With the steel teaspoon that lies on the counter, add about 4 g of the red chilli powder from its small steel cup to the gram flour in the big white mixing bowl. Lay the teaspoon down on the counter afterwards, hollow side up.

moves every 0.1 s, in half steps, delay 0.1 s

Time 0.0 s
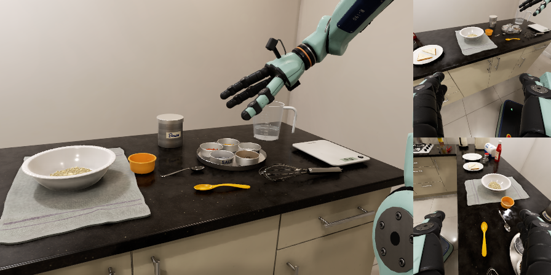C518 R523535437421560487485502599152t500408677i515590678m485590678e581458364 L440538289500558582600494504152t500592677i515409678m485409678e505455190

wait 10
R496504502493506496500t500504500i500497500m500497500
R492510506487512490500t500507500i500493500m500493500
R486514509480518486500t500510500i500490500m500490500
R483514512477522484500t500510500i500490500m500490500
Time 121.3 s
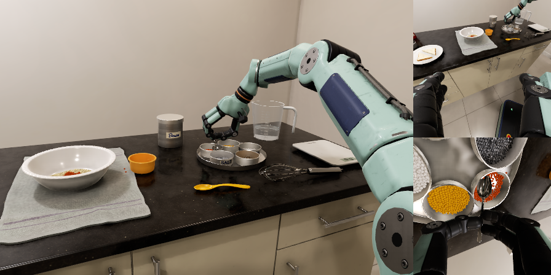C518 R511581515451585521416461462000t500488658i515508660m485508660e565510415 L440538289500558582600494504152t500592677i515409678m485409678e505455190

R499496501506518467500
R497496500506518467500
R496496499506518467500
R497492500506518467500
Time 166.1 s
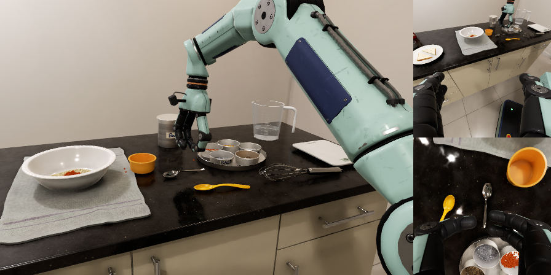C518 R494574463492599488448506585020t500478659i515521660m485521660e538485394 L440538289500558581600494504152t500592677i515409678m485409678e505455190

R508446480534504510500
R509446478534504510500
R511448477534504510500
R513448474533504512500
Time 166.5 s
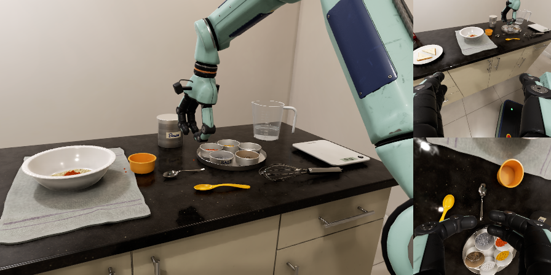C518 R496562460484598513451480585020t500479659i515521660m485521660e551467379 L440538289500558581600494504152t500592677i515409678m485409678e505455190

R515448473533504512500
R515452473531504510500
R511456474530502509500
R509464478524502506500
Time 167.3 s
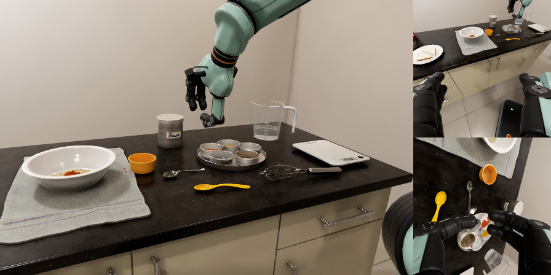C518 R500545452473583550460444572020t500479659i515521660m485521660e578456360 L440538289500558582600494504152t500592677i515409678m485409678e505455190

R500500500
hold
hold
hold
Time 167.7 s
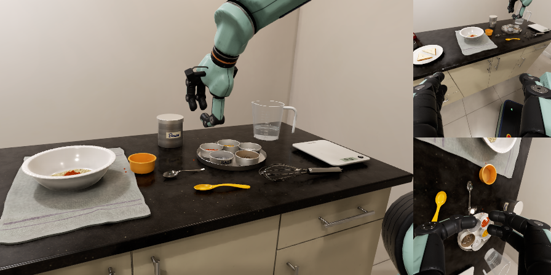C518 R500545452474583550460444572020t500479659i515521660m485521660e578456360 L440538289500558582600494504152t500592677i515409678m485409678e505455190

hold
hold
hold
hold
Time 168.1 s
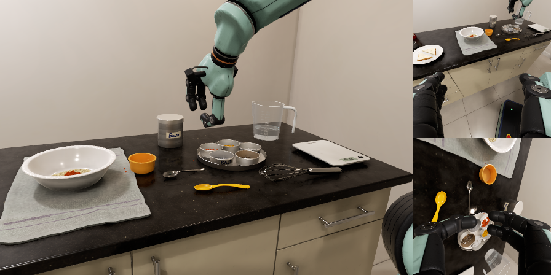C518 R500545452474583550460444572020t500479659i515521660m485521660e578456360 L440538289500558582600494504152t500592677i515409678m485409678e505455190

hold
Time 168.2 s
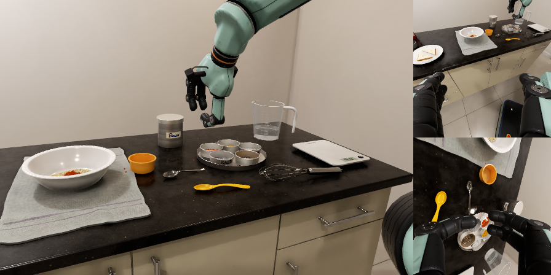C518 R500545452474583550460444572020t500479659i515521660m485521660e578456360 L440538289500558582600494504152t500592677i515409678m485409678e505455190

hold
hold
hold
hold
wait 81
done
